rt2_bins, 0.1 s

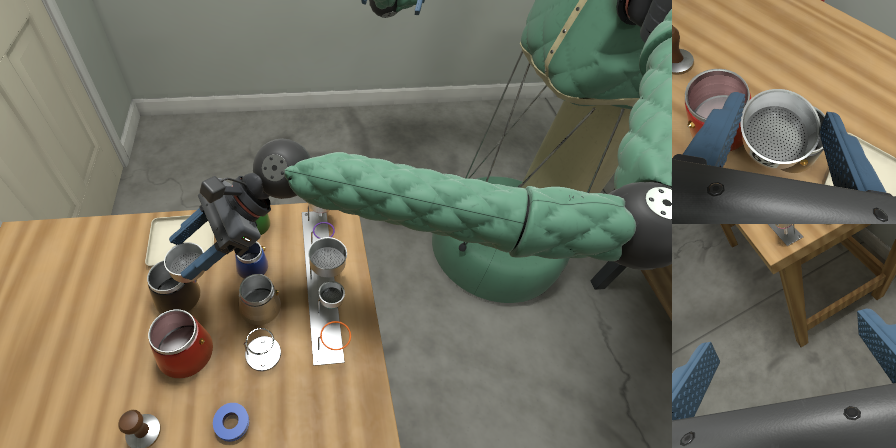R 592 -5 278, 37 69 -61, 89 -45 3, 110. L 1050 525 167, 80 23 -55, 28 -96 1, 61. Camera 903 950 757, -13 -60 -79, -98 18 3

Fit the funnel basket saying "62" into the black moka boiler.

0 128 128 128 128 128 128 0 139 122 127 128 128 126 123
